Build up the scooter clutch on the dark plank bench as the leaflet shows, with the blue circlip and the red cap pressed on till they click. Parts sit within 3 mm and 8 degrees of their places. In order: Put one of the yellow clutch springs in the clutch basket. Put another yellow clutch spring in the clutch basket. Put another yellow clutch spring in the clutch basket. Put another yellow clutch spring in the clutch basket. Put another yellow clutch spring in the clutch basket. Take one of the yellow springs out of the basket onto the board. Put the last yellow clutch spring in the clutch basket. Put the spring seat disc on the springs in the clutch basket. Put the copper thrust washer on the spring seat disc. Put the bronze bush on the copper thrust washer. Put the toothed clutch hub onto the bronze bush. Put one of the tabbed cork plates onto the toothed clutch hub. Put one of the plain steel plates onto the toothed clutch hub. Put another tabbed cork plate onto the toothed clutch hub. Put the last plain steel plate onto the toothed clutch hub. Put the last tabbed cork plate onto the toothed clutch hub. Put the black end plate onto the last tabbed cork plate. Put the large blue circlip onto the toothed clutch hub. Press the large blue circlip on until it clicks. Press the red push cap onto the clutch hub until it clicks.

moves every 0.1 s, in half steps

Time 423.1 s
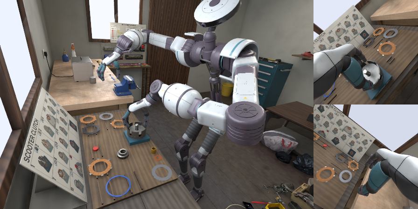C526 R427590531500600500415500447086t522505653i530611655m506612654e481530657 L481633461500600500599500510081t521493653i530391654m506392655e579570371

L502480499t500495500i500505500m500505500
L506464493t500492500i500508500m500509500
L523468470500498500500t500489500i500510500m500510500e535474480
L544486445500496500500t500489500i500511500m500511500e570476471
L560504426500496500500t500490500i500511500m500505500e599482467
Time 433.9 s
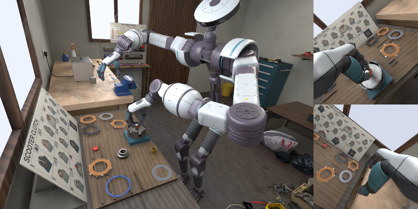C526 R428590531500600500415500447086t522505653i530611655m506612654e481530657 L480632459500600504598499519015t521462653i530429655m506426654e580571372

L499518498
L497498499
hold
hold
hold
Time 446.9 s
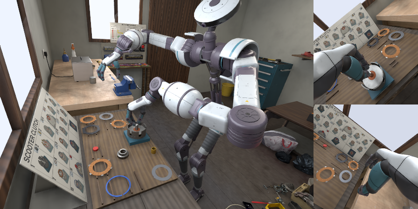C526 R427590531500600500415500447086t522505653i530611655m506612654e481530657 L480629459500600504598499519005t522455653i530430655m506430654e581573372

Lt500499500
hold
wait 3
L500482500
L500466500
L500462500
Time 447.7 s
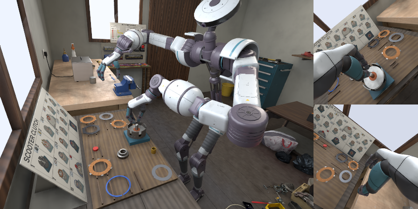C526 R427590531500600500415500447086t522505653i530611655m506612654e481530657 L480624459500600504598499519004t522454653i530430655m506430654e580572371

L502472499
L500484500
hold
hold
hold
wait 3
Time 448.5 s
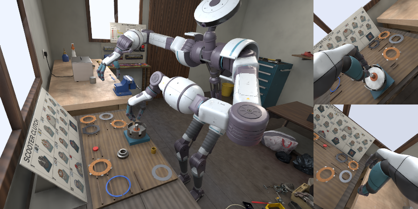C526 R427590531500600500415500447086t522505653i530611655m506612654e481530657 L480622459500600504598499519004t522454653i530430655m506430654e580570371

L515506484t499504500i500496500m500497500e522492490
L532512465498500501500t499507500i500493500m500493500e549490482
L552520444t500510500i500490500m500490500e582492474
L565524433498500501500t500511500i500489500m500489500e603492472
L574530423t500510500i500491500m500491500e616490474
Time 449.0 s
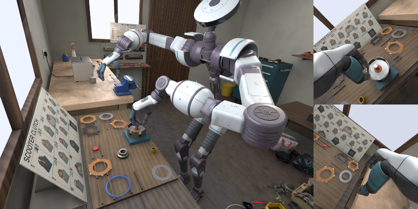C526 R427590531500600500415500447086t522505653i530611655m506612654e481530657 L489625449500600502598500519024t521464653i530420655m506420654e594568367

L574530423498500501500m500494500e620484478
L569528427497500499500
L562522436497500499500
L546520451497500499500
L530514467498500501500
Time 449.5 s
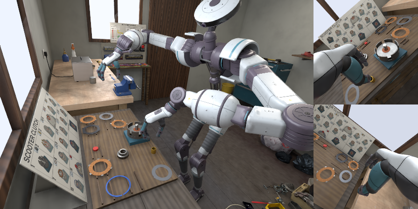C526 R428590531500600500415500447086t522505653i530611655m506612654e481530657 L505632432500600500598500519036t521470653i530414655m506414654e621565363

L513506484
hold
hold
hold
hold
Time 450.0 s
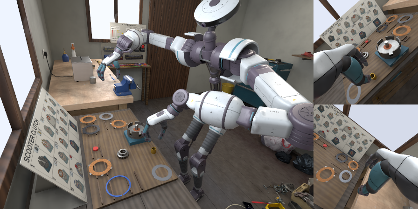C526 R427590531500600500415500447086t522505653i530611655m506612654e481530657 L507632430499600500598501519036t521470653i530414655m506414654e624564363

hold
hold
L500524500
L499548498
L499572498e496526506
L499578498e496528506
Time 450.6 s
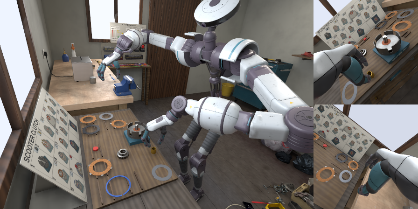C526 R427590531500600500415500447086t522505653i530611655m506612654e481530657 L507643430500600500598500519036t521470653i530414655m506414654e624568364

L502568499e496526508
L503548501
L500522500
hold
hold
hold
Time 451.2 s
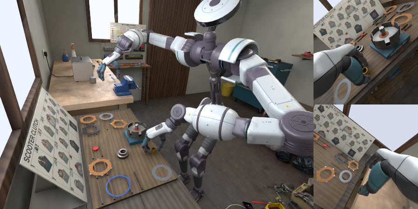C526 R427590531500600500415500447086t522505653i530611655m506612654e481530657 L507651429499600500598501519036t521470653i530414655m506414654e623572365

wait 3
Lt500496500i500503500m500503500
Lt500492500i500507500m500507500
Lt500489500i500510500m500510500
Lt500494500i500504500m500507500
Lt500497499i500503499m500501499
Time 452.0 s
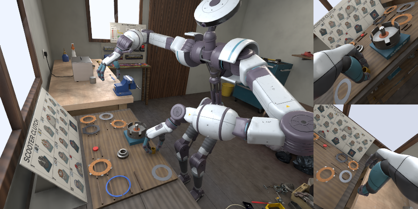C526 R427590531500600500415500447086t522505653i530611655m506612654e481530657 L507651429499600500598501519019t521462654i530422655m506423655e623572365

Lt501494498i500504498m500500499
Lt501491497i500506498m500501499
Lt501492498
Lm500502499
hold
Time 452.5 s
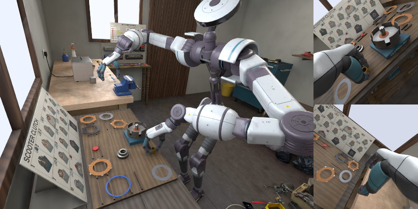C526 R427590531500600500415500447086t522505653i530611655m506612654e481530657 L507651429499600500598501519018t521460653i530422654m506422654e624572365

Lt501492498i499506498m500503499
hold
hold
L500486500i500507499
L500468500t501491498
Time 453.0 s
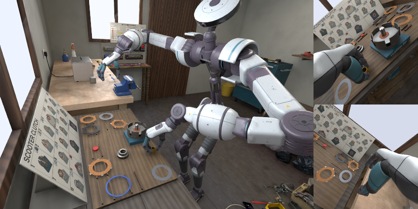C526 R427590531500600500415500447086t522505653i530611655m506612654e481530657 L507650429499600500598501519017t521460653i530423654m505423654e624572365

L497448503i500507498
L493438509t501490498i500508498
L478434527e462482495
L460436547e428490497
L444444566e399502504
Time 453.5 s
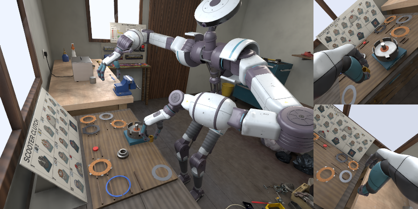C526 R428590531500600500415500447086t522505653i530611655m506612654e481530657 L503636434499600500598501519017t521460653i530423655m505423654e617568364

L436454573e385512513
L433458577e379512520
L435458578e381508525
L442460573e390504526
L449464562e404500528
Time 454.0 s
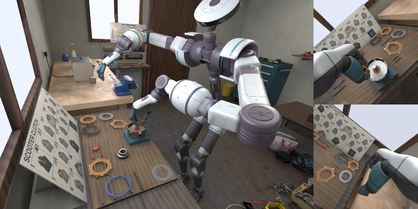C526 R427590531500600500415500447086t522505653i530611655m506612654e481530657 L485624455499600500598501519017t521460653i530423655m505423654e588570368

L462478546e429500522
L473482530
L486490514
hold
hold
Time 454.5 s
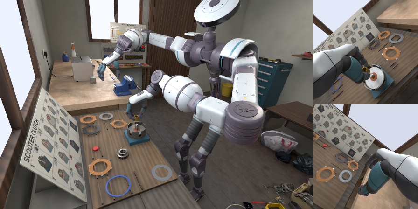C526 R427590531500600500415500447086t522505653i530611655m506612654e481530657 L481621460500600500598500519017t521460653i530423655m505423654e577570372

hold
hold
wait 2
L504514500504500499500
L506528500507500497500
L506532500
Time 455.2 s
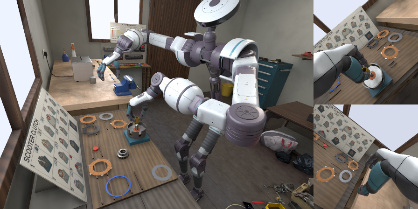C526 R427590531500600500415500447086t522505653i530611655m506612654e481530657 L482624461501600503598499519017t521460653i530423655m505423654e579571372

L502522499504500499500
L500514500
hold
hold
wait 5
L499502498
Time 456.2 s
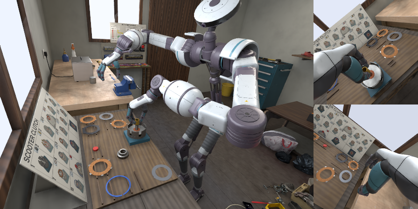C526 R427590531500600500415500447086t522505653i530611655m506612654e481530657 L482627461501600504598498519017t521460653i530423655m505423654e580573372

L499504498
L500508500
L500510500
L500512500
L500512500
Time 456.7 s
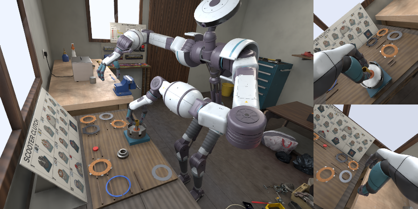C526 R427590531500600500415500447086t522505653i530611655m506612654e481530657 L481628460501600504598498519017t521460653i530423655m505423654e580574372

L501512502
L501512502
L500512500
L500512500
L500512500
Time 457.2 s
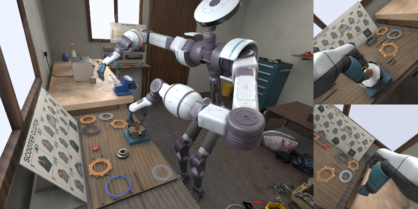C526 R427590531500600500415500447086t522505653i530611655m506612654e481530657 L481632460501600504598498519017t521460653i530423655m505423654e581576373

L500512500
L500512500
L500512500
L500512500
L500512500
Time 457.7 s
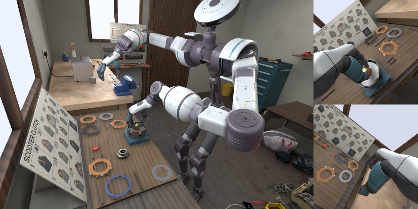C526 R427590531500600500415500447086t522505653i530611655m506612654e481530657 L481635460501600504598498519017t521460653i530423655m505423654e581578373

L500510500
hold
hold
Lt501492498i500505499
Lt500497499i500502499m500501500
Lt500501500i500499500m500499500
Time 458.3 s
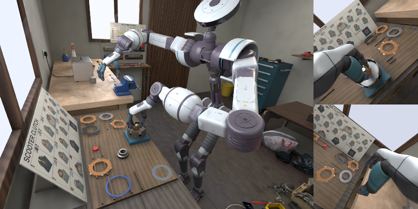C526 R428590531500600500415500447086t522505653i530611655m506612654e481530657 L481636460501600504598498519017t521460653i530423655m505423653e582579373

hold
Lt500501500i500499500m500499500
Lt500501500i500499500m500498500
Lt500503500i500497500m500497500
hold
Lt500503500
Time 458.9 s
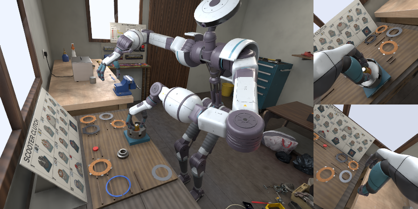C526 R427590531500600500415500447086t522505653i530611655m506612654e481530657 L481636460501600504598498519026t521465653i530419655m505419654e582579373

hold
Lm500500501
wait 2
L500478500m501500500
L499456496t500501500i500498500m501498500
L490444474498500501500t500505500i500495500m500495500
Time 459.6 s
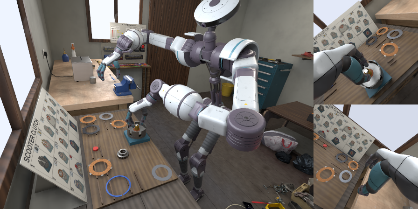C526 R427590531500600500415500447086t522505653i530611655m506612654e481530657 L481631460501600504598498519028t521466653i530418655m506418655e581577373

L481454449t501508500i499492500m500492500e515458482
L470478419498500501500t501510500i499490500m500490500e529462481
L464506405498500501500t500511500i500489500m500489500e536476482
L463524396496500501500t500511500i500489500m500489500e537488486
L462524399t500510500i500491500m500491500e532492488
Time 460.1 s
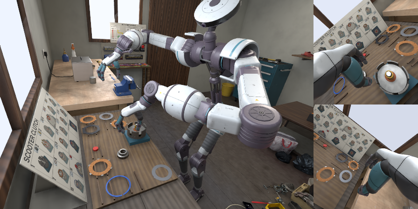C526 R428590531500600500415500447086t522505653i530611655m506612654e481530657 L474629441501600502598499519056t521480653i530403655m506403655e588570368

L464520405496500501500e527492492
L468518416e521492492
L476512436
L485512459499500503500
L490504480
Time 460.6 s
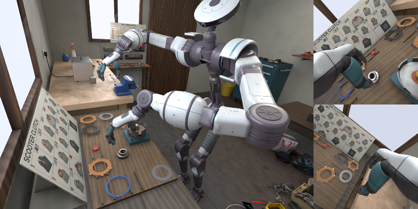C526 R427590531500600500415500447086t522505653i530611655m506612654e481530657 L467633422500600500598500519068t521486653i530398655m506398655e592568367

hold
L500500500
hold
hold
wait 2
L503522501
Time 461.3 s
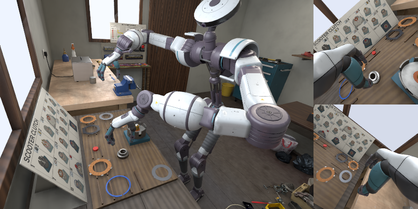C526 R427590531500600500415500447086t522505653i530611655m506612654e481530657 L466633421499600500598501519068t521486653i530398655m506398655e593568367

L504546500
L504572500
L502574499e500534511
L503566501e499526509
L500544500
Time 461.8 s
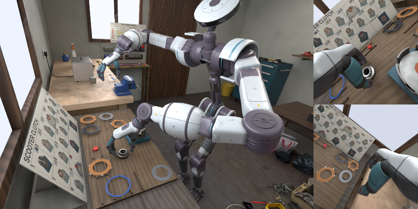C526 R427590531500600500415500447086t522505653i530611655m506612654e481530657 L467648421500600500598500519068t521486653i530398655m506398655e593575369

L501522502
hold
hold
hold
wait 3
L500504500
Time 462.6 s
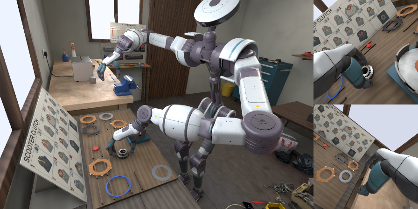C526 R427590531500600500415500447086t522505653i530611655m506612654e481530657 L467651421499600500598501519068t521486653i530398655m506398655e593577369

L500508500
L500512500
L499512498
L501512497
L502512499
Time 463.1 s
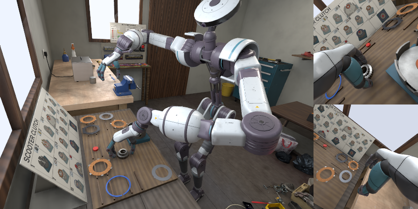C526 R428590531500600500415500447086t522505653i530611655m506612654e481530657 L467653421499600500598501519068t521486653i530398655m506398655e593578370

L500500500
hold
hold
hold
hold
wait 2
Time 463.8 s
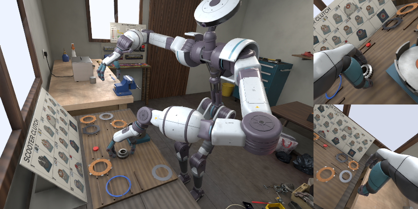C526 R428590531500600500415500447086t522505653i530611655m506612654e481530657 L467653421499600500598501519068t521486653i530398655m506398655e593578370

L500498500t500496500i500501500m500502500
Lt500493500i500505500m500505500
Lt500490500i500508500m500508500
Lt500489500i500510500m500510500
Lt500502500i500505500m500505500
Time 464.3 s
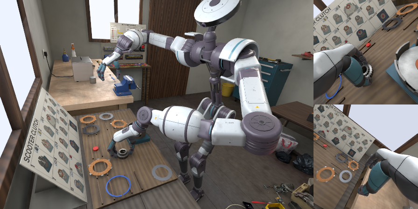C526 R427590531500600500415500447086t522505653i530611655m506612654e481530657 L467653421499600500598501519055t521481653i530406655m506406655e593578370

Lt500498499m500501499
Lt501489499i500507499m500503499
Lt501479497i500511498m500505499
Lt501478496i500512497m500506498
Lt501477496i500515497m500509498
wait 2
L500484500
L500466500
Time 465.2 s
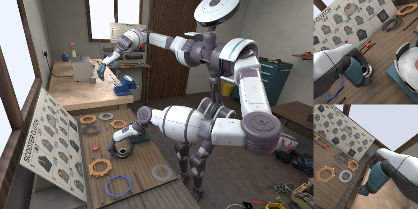C526 R427590531500600500415500447086t522505653i530611655m506612654e481530657 L467652421500600500598500519051t521478653i530407654m505407654e593578370

L500444500
L502428506
L507420525e492464490
L515422552e485468495
L528442579499500498500e477486502
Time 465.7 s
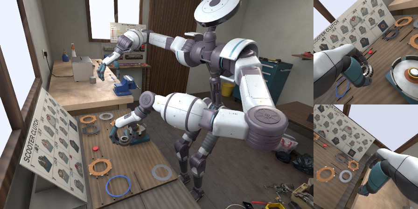C526 R428590531500600500415500447086t522505653i530611655m506612654e481530657 L469636426499600500598501519051t521478653i530407654m505407654e593571367

L532456597e469500507
L536468606e462508512
L535468604e456506514
L532468597e453506518
L530476587e453508518
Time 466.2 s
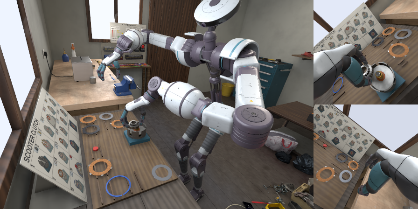C526 R427590531500600500415500447086t522505653i530611655m506612654e481530657 L477626450499600499598501519051t521478653i530407654m505407654e584572370

L522478564e461504515
L516486543e472502511
L508492521e485500506
hold
hold
hold
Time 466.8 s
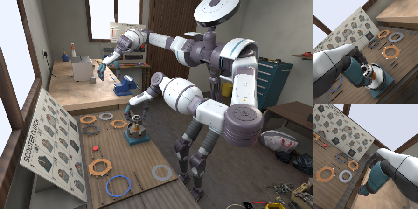C526 R427590531500600500415500447086t522505653i530611655m506612654e481530657 L481623460500600500598500519051t521478653i530407654m505407654e578573373

hold
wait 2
L501510502
L503520501t503477496i499514498m501508498
L503524501
L500516500
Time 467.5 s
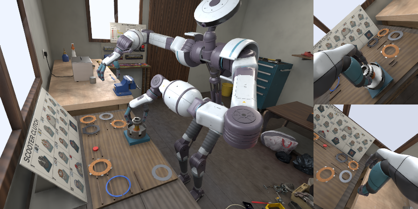C526 R427590531500600500415500447086t522505653i530611655m506612654e481530657 L481627460500600499598500519051t522478653i530407655m506407654e578575373

L500510500
L500502500
hold
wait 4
Lt501478496i500515497
L500500500
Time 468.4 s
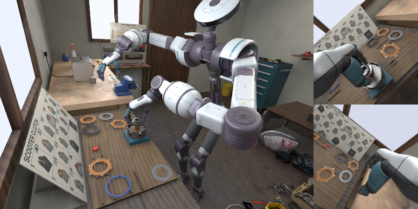C526 R427590531500600500415500447086t522505653i530611655m506612654e481530657 L481628461500600500598500519051t522478653i530407655m506407654e579576373

L500504500
L500508500
L500508500
L500508500
L502510499
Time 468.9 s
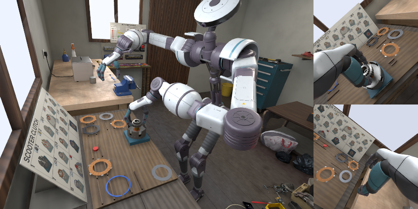C526 R427590531500600500415500447086t522505653i530611655m506612654e481530657 L481630460500600500598500519051t522478653i531407655m506407654e579577374

L502512499
L502512499
L501510502
L501510502
L500510500
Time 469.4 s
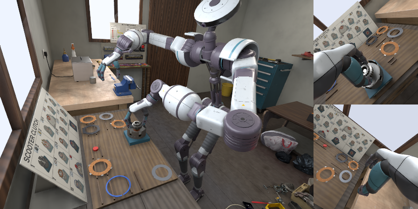C526 R427590531500600500415500447086t522505653i530611655m506612654e481530657 L481634460500600500598500519051t522478653i531407655m506407654e580579374

L500510500
L500510500
L501510502
L500510500
L500510500
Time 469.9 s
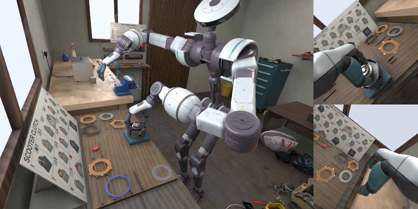C526 R427590531500600500415500447086t522505653i530611655m506612654e481530657 L481636460500600500598500519051t522478653i531407655m506407654e580581374

L500510500
L500498500500500500500
hold
hold
hold
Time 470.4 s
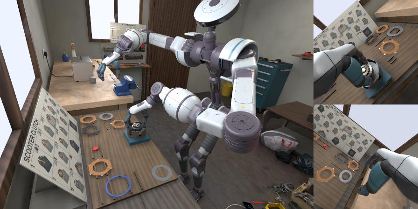C526 R427590531500600500415500447086t522505653i530611655m506612654e481530657 L481636460499600499598501519051t522478653i531407655m506407654e581581375

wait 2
Lt501483497i499511498m500506499
Lt500494500i500504500m500502500
Lt500501500i500499500m500499500
hold
Li500499500m500499500
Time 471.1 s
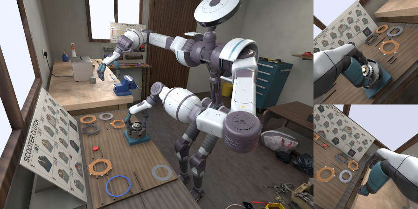C526 R427590531500600500415500447086t522505653i530611655m506612654e481530657 L481636460499600499598501519054t522481654i531406655m506406655e581581375

Lt500501500i500499500m500498500
Lt500503500i500497500m500497500
Li500497500m500496500
Lm500496500
Lm500496500
Lt500502500m500496500
Lt500503500m500496500
hold
Lm500496501
Lt501504500m500495501
L500498500
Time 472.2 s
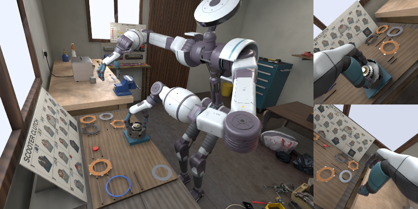C526 R428590531500600500415500447086t522505653i530611655m506612654e481530657 L481636460499600499598501519058t522482653i531403655m506403654e581581375

L500482500
L496464495t500506500i500498500m500494501
L483458472500496500500t500508500i500495500m500494501
L468464444500492500500t499507500i499491500m500494500e506466487
L456482423501490497500t499507500i499490500m500493500e511468485
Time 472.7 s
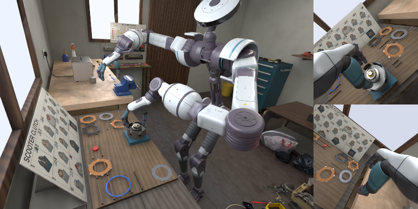C526 R428590531500600500415500447086t522505653i530611655m506612654e481530657 L478629455499600499598501521073t522490653i531397655m506394655e581577373

L450496412501490497500t500506500i499491500m500494500e515476488
L447504409500490500500t500504500m500496500e515486490
L447502409501490502500e512488491
L449504410501490502500e508490493
L449504410500488500500e503492497
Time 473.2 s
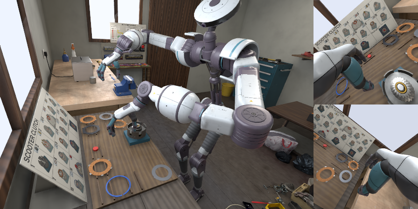C526 R427590531500600500415500447086t522505653i530611655m506612654e481530657 L465629433500600500595500530087t521495653i530389655m506388655e584572370

L448502408498488501500e497492499
L448504408498488501500e496492500
L449506410499490503500e492494501
L447502411499490503500e488494502
L455502419501490502500e486496503
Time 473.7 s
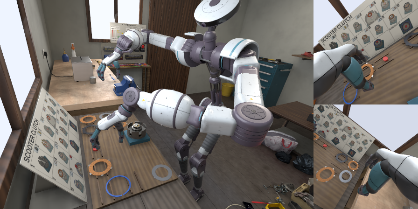C526 R427590531500600500415500447086t522505653i530611655m506612654e481530657 L452630410500600500592500539087t521496653i530389655m506388655e582570370

L461502429500490500500e485498506
L470502449e489498504
L479502467498496501500e491498504
L492502484
hold
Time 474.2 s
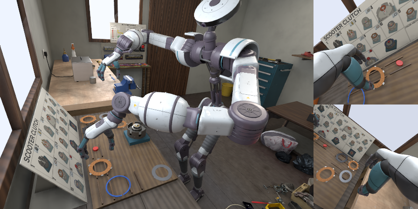C526 R427590531500600500415500447086t522505653i530611655m506612654e481530657 L445631398501600501590499544087t521496653i530389655m506388655e579569371

hold
hold
hold
hold
hold
L499522503
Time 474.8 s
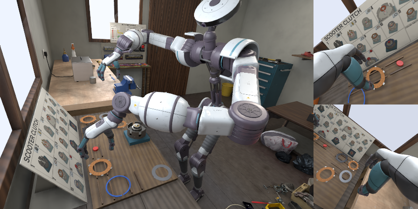C526 R427590531500600500415500447086t522505653i530611655m506612654e481530657 L445630398500600500590500544087t521496653i530389655m506388655e579569371

L500548504
L500574504
L499578503499500503500e500534511
L499568503
L501546502
